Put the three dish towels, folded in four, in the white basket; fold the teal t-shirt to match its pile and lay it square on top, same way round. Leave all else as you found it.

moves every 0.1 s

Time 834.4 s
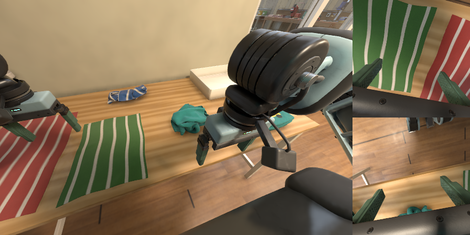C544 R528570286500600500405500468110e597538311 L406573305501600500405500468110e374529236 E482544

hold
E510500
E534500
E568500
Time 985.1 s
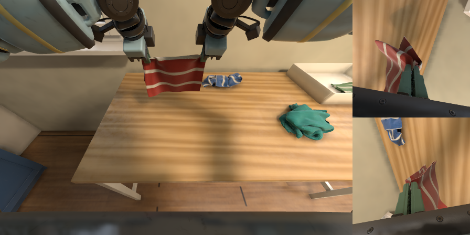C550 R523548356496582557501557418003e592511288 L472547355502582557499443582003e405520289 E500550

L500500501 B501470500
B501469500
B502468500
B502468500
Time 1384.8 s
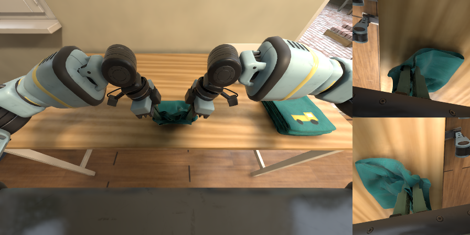C555 R511592312473596502502503400007e600540292 L482591313527596503499497600006e396553287 E500555

R500494501499500500500e500492500 L500494501499500500500
R500487503e497489501 L500487503498500500500
R500482505498500500500 L499483505497500500500
R500481505497500500500 L499481506497500500500
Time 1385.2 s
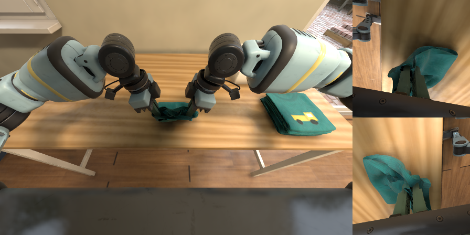C555 R511586314473596499502500400007e599537292 L482586315528596500499501600006e396550288 E500555

R500478506496500500500 L500478506497500500500
R500477506496500500500 L500478506496500500500
R500477506496500500500 L500477506496500500500e505485504
R500476505497500500500 L500477505497500500500
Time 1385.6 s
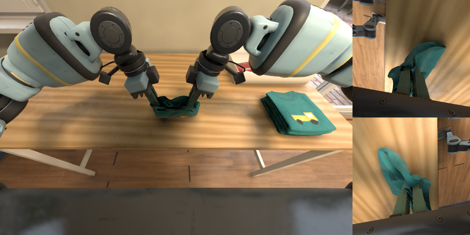C555 R511576316473596494502494400007e597533293 L482575317528596495499506600006e399545289 E500555

R500476503497501500500 L499476504497500501500
R500476502496500500500 L500476502496500500500
R501476502496500500500 L500476501496500500500
R500476501496500500500e495487500 L499476501496500500500e505493502
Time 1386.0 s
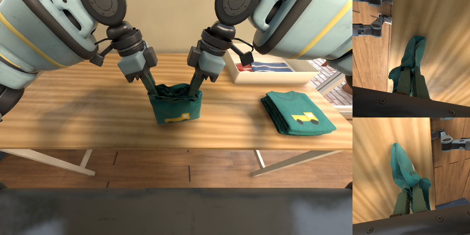C555 R511565317473596489501489401007e595529293 L482565318528595489499512599006e402539291 E500555

R500476500496500500500e494487500 L500476500495500500500e508487503
R500476500495500500500e494488500 L500476500495500500500
R500477500495500500500 L500477500496500501500
R500478500496500500500 L500479500496500501500
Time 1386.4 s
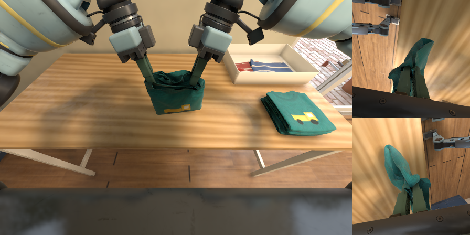C555 R511555317473595482501482402007e592523293 L482554318527595483499518598006e405534292 E500555

R500481500497500500500 L500481500497500500500
R500485500498500500500 L500485500498500500500e502486499
R500492500 L500492500499500500500
L500497500
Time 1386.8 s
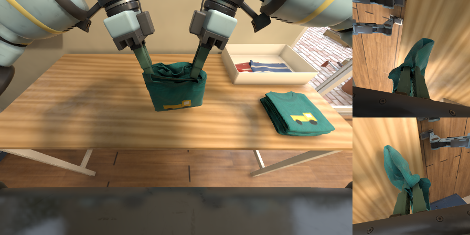C555 R511550317473594480501480402007e590521294 L482550318528594480499521598006e407530293 E500555

R500501500499500500500
R500500500
hold
hold
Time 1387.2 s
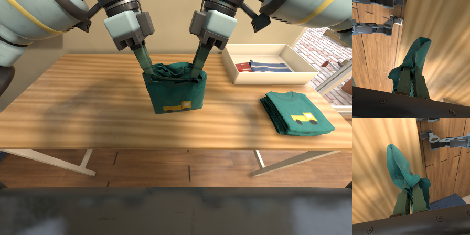C555 R511550317473594480501479402007e590521294 L482550318528594480499521598006e407530293 E500555

hold
hold
hold
hold
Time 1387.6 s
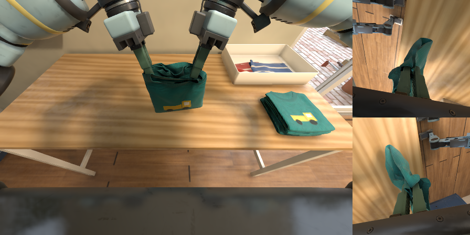C555 R511550317473594480501479402007e590521294 L482550318528594480499521598006e407530293 E500555

hold
hold
hold
hold
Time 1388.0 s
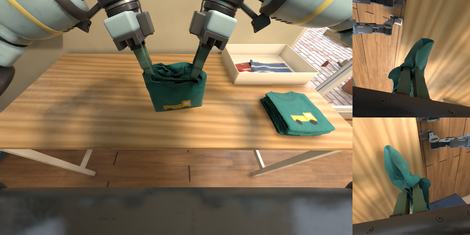C555 R511550317473594480501479402007e590521294 L482550318528594480499521598006e407530293 E500555

hold
hold
hold
hold
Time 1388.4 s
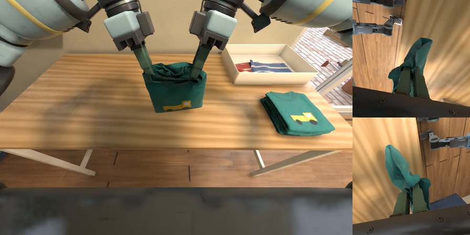C555 R511550317473594480501479402007e590521294 L482550318528594480499521598006e407530293 E500555

hold
B500497500
B501494500
B501492500
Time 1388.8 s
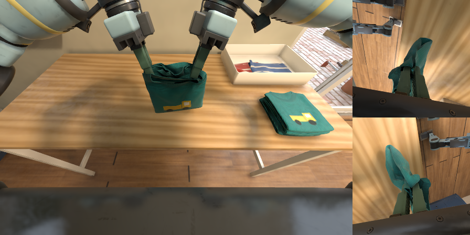C555 R511550317473594480501479402007e590521294 L482550318528594480499521598006e406530293 E500555

B501489500
B502486500
B502484500
B502482500
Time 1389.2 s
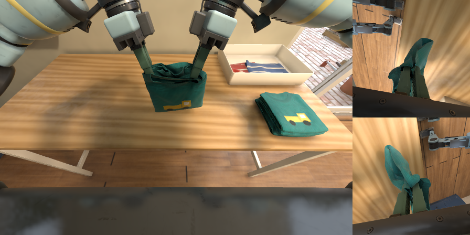C555 R511550317473594480501479402007e589521293 L482550318528594480499521598006e406530292 E500555

B503479500
B503476500
B503475500
B503473500
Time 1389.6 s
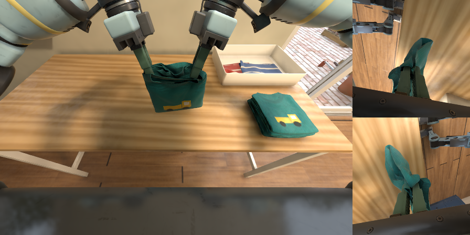C555 R511550317473594480501479402007e589521293 L482550318528594480499521598006e405530292 E500555

B504471500
B504469500
B504467500
B504466500
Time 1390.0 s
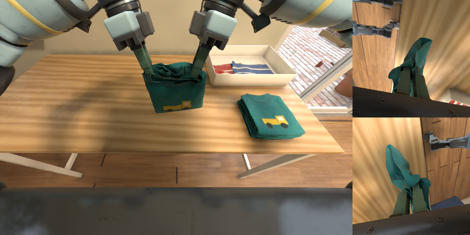C555 R511550317473594480501479402007e590521294 L482550318528594480499521598006e407530292 E500555

B505465500
B505463500
B505462500
B504462500
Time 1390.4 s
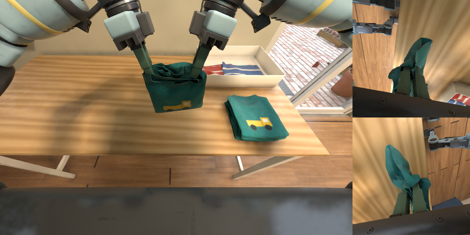C555 R511550317473594480501479402007e590521294 L482550318528594480499521598006e407530292 E500555

B504461500
B505461500
B505460500
B505460500
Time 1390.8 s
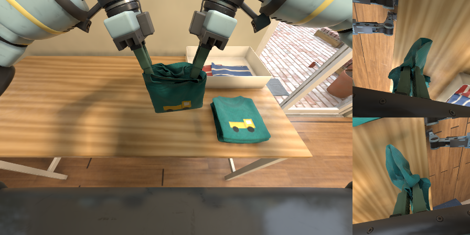C555 R511550317473594480501479402007e590521294 L482550318528594480499521598006e407530293 E500555

B505461500
B505461500
B505462500
B505462500
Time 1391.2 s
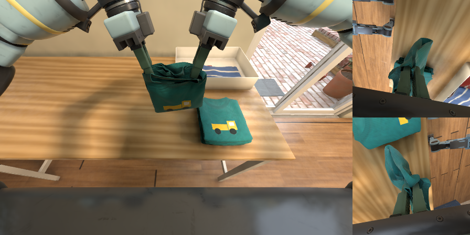C555 R511550317473594480501479402007e590521294 L482550318528594480499521598006e407530293 E500555

B505463500
B504464500
B504466500
B504467500
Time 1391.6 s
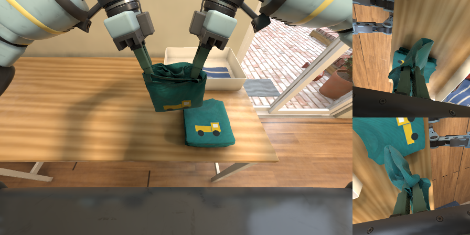C555 R511550317473594480501479402007e588521293 L482550318528594480499521598006e405530292 E500555

B504468500
B504470500
B504472500
B503474500
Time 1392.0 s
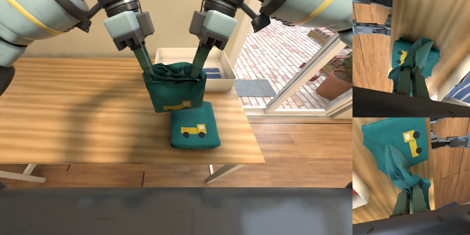C555 R511550317473594480501479402007e589521293 L482550318528594480499521598006e405530292 E500555

B503477500
B502479500
B502481500
B502483500
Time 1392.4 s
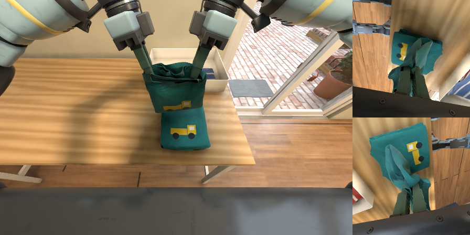C555 R511550317473594480501479402007e589521294 L482550318528594480499521598006e406530292 E500555

B502486500
B502488500
B501491500
B501494500
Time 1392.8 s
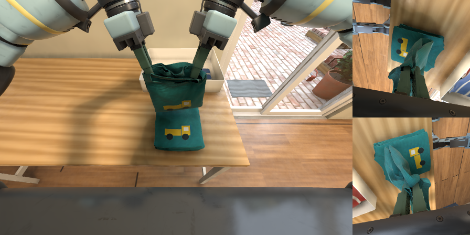C555 R511550317473594480501479402007e590521294 L482550318528594480499521598006e406530292 E500555

B500497500
hold
hold
hold
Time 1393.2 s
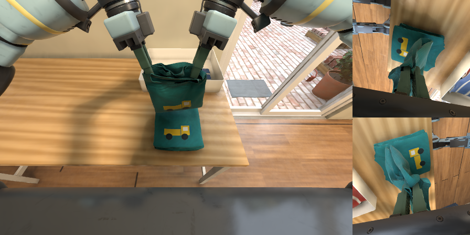C555 R511550317473594480501479402007e590521294 L482550318528594480499521598006e407530293 E500555

hold
R500500495 L500500495
R500500489 L500500489
R500500485499501500500 L500501486499501500500
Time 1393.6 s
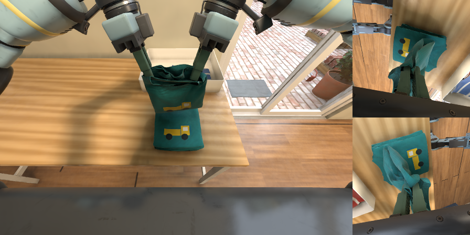C555 R511550315473594480501479402007e591522293 L482550316528594480499521598006e406530292 E500555

R501501483 L500501484
R501501482 L500500483
R500500482499500500500 L500500481499501500500
R500500481 L500501481
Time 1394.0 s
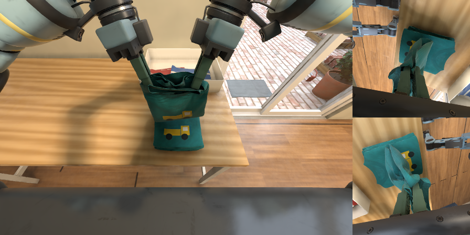C555 R511551306473594479500478402007e594522292 L482550307527594479500522598006e403531291 E500555

R500501480499501500500e508498496 L499501481
R501501480e507497496 L500500481499501500500
R501501481499501500500e507497496 L500500481498501500500
R501501481 L500501482
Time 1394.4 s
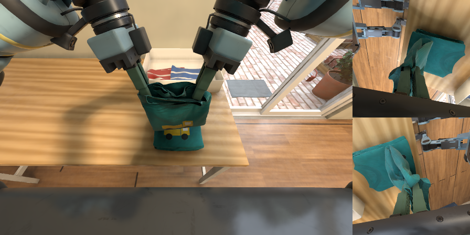C555 R512551298473594479499477403007e597521291 L482551299527594477501523597006e401532290 E500555

R500500481499500501500 L500501482
R500501481498500501500 L500501482499501500500
R500502482498501500500 L500502483
R500503485 L500504485499501500500e497498498
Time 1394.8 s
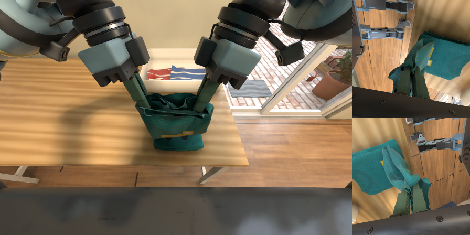C555 R512552290472593477498476403007e600522290 L482552292527593477502524597006e399532290 E500555

R500504487 L500505487498501500500
R500505488499501500500 L500505489498501500500
R500507490 L500506490
R500508492499500500500 L500507493499501500500
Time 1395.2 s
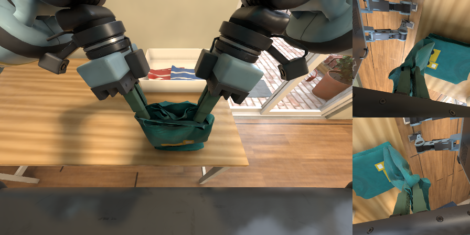C555 R512555285472593477497475403007e601522289 L483554287527593475503526597006e398533289 E500555

R500508494498500500500 L499508495
R500508497 L499508497499501500500
R500507499 L500508499498500500500
R500506500499500500500 L501507500
